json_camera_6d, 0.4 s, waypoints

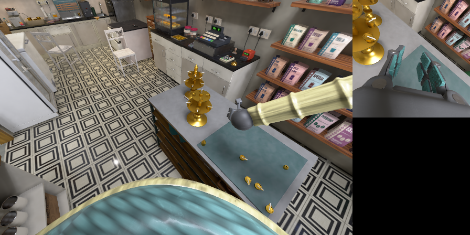R 333 -21 748, 29 -13 95, 93 28 -25, 42. Base. Camera 1643, 0 -67 -74
{"arm": {"position": [0.333, -0.021, 0.748], "rotation": [0.230, -0.953, -0.198, 0.928, 0.276, -0.250], "gripper": 0.042}, "base": [0.000, 0.000, 0.000]}

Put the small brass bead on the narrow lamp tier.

{"arm": {"position": [0.446, 0.076, 0.734], "rotation": [0.231, -0.953, -0.196, 0.927, 0.277, -0.254], "gripper": 0.042}, "base": [0.000, 0.000, 0.000]}
